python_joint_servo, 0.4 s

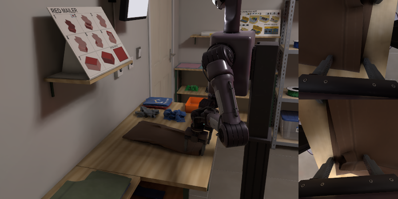R joints -12 39 -62 124 -5 -78 -15, 183 -61 798, 11 5 -99, 99 -3 11, 77. L joints -25 33 -57 124 37 -75 -66, 188 79 798, 11 -5 -99, -99 1 -11, 79. Torso joints 806. Base. Camera -115 1338 1512, 38 -87 -32, -92 -39 -2
right.servo_j([-0.215, 0.683, -1.074, 2.160, -0.088, -1.366, -0.266])
right.gripper.move(0.077)
left.servo_j([-0.430, 0.570, -0.990, 2.162, 0.654, -1.318, -1.149])
left.gripper.move(0.079)
torso.move(0.806)
base.move(0.000, 0.000, 0.000)

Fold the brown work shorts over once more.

right.servo_j([-0.323, 0.612, -0.928, 2.144, -0.158, -1.379, -0.332])
right.gripper.move(0.071)
left.servo_j([-0.497, 0.503, -0.876, 2.151, 0.569, -1.341, -1.184])
left.gripper.move(0.072)
torso.move(0.805)
